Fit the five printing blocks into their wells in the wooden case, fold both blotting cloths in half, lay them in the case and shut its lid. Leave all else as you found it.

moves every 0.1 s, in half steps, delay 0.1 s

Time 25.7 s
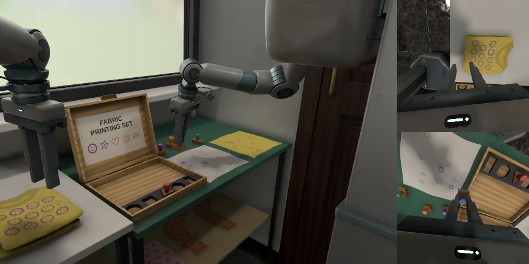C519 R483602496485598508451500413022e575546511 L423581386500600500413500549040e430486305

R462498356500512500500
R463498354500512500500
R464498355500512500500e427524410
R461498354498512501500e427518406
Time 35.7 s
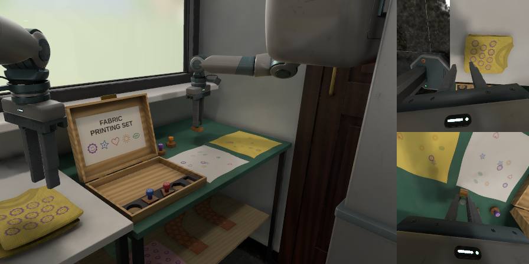C519 R502602555500600500447500415022e583530530 L423581386500600500413500549040e430486305

R496496350
R493498348498502501500
R495500348498504501500
R495500348
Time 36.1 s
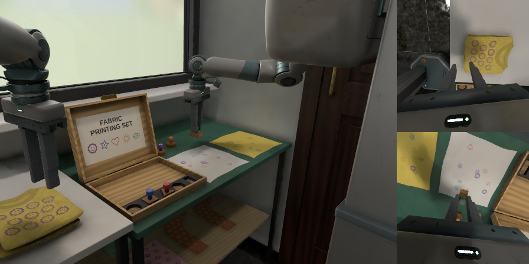C519 R500602531500600501446501416022e586538524 L423581386501600500413500549040e430486305

R493500348
R494500350497502499500
R494498350497502499500e474540450
R494498350498504501500e471538447
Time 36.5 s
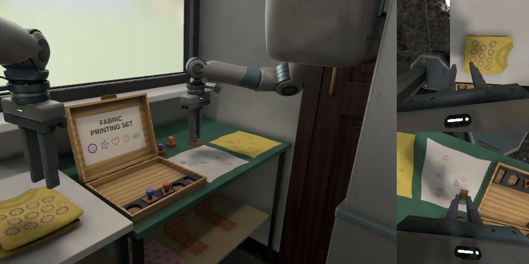C519 R499602508500600500444500417022e583545516 L423581386500600500413500549040e430486305

R496500350
R495504354500504500500
R495512365
R497526386
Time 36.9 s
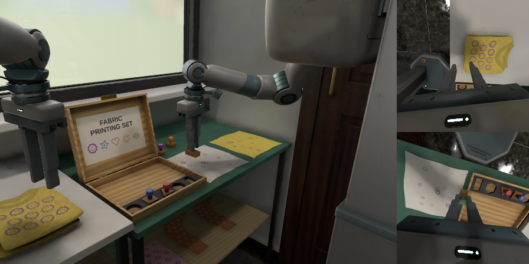C519 R498603484500600500443500418022e579551507 L423581386500600500413500549040e430486305

R497540415498502501500
R500550444
R502552471
R502544484
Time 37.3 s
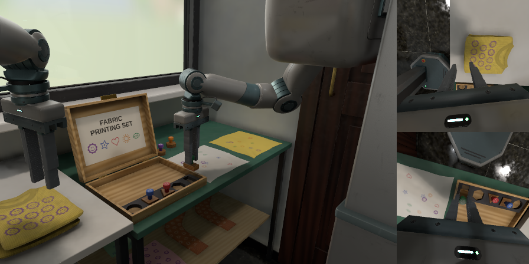C519 R497610473500600500442500418022e577555499 L423581386500600500413500549040e430486305

hold
R501512497
hold
hold
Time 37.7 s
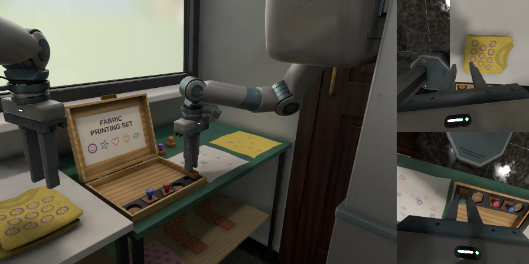C519 R497613472500600500442500419022e578556498 L423581386500600500413500549040e430486305

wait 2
R503502501
R503506501500502500500
R504510500
R504512499
